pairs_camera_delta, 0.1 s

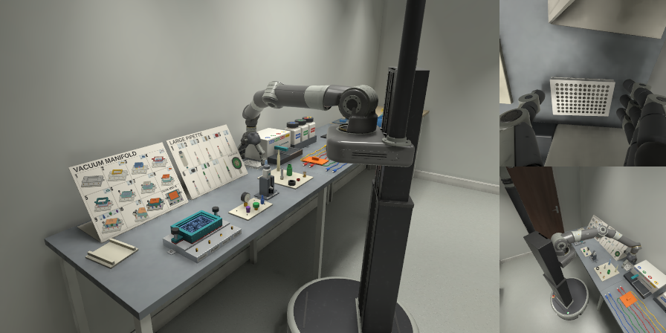R 9 -41 1955, 0 94 35, -82 -20 53, 139, tips 0 -82 176, 30 80 178, 0 80 178, -30 80 178. Base. Camera 1467, -1 -94 -34

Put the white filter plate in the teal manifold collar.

position x=+0 y=+10 z=+4 rotation rx=+0.0 ry=+0.0 rz=+0.1 grip=+1 thumb thumb_x=+0 thumb_y=+0 thumb_z=+0 index index_x=+0 index_y=+0 index_z=+0 middle middle_x=+0 middle_y=+0 middle_z=+0 ring ring_x=+0 ring_y=-1 ring_z=+1
